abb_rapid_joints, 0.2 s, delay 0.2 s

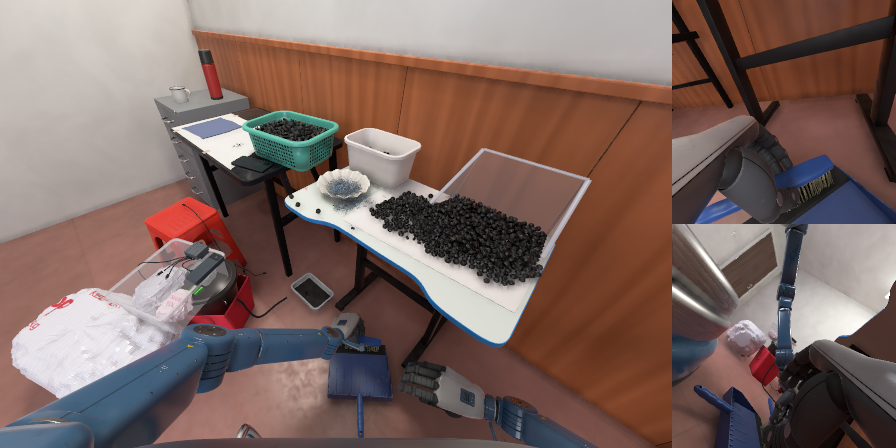R joints -10 50 -38 83 -20 50 32, 419 -254 211, 36 60 -72, 17 71 68, 79, tips 21 16 177, 30 117 178, 6 117 178, -18 118 173, -39 121 155. L joints 42 9 -104 52 -18 -20 124, 668 -104 67, 0 -37 -93, -98 19 -8, 30, tips 21 -37 177, 30 -88 178, 5 -88 178, -18 -87 173, -40 -86 155. Torso joints 36. Head 0 40. Camera 139 -2 1159, 76 0 -65, 0 -100 0
T_ROB_R: MoveAbsJ [-10.0,50.0,-37.7,83.4,-20.4,49.5,32.4], vmax, fine, tool0;
T_ROB_R: g_MoveTo 79.3;
T_ROB_R: Set_thumb [21.2,16.2,176.7];
T_ROB_R: Set_index [30.1,117.0,178.4];
T_ROB_R: Set_middle [5.5,116.7,178.3];
T_ROB_R: Set_ring [-17.6,117.7,172.6];
T_ROB_R: Set_little [-39.1,120.8,155.5];
T_ROB_L: MoveAbsJ [42.2,8.6,-104.1,51.7,-18.4,-20.2,124.1], vmax, fine, tool0;
T_ROB_L: g_MoveTo 29.8;
T_ROB_L: Set_thumb [20.8,-37.0,176.5];
T_ROB_L: Set_index [29.5,-88.3,178.2];
T_ROB_L: Set_middle [5.3,-87.9,178.2];
T_ROB_L: Set_ring [-17.9,-86.9,172.6];
T_ROB_L: Set_little [-39.7,-85.6,155.3];
Set_torso [35.9];
Set_head [0.0,40.1];

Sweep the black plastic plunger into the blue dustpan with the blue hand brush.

T_ROB_R: MoveAbsJ [-12.6,49.4,-32.6,80.4,-15.6,55.8,28.0], vmax, fine, tool0;
T_ROB_R: g_MoveTo 79.8;
T_ROB_R: Set_thumb [21.3,15.9,176.8];
T_ROB_R: Set_index [30.1,117.2,178.4];
T_ROB_R: Set_middle [5.6,116.9,178.3];
T_ROB_R: Set_ring [-17.6,117.9,172.6];
T_ROB_R: Set_little [-39.0,120.8,155.5];
T_ROB_L: MoveAbsJ [41.6,12.4,-105.4,59.8,-19.5,-24.0,124.1], vmax, fine, tool0;
T_ROB_L: g_MoveTo 14.9;
T_ROB_L: Set_thumb [19.7,-70.0,165.6];
T_ROB_L: Set_index [28.5,-68.7,171.2];
T_ROB_L: Set_middle [6.0,-80.2,175.1];
T_ROB_L: Set_ring [-17.3,-82.5,171.4];
T_ROB_L: Set_little [-39.2,-83.2,154.9];
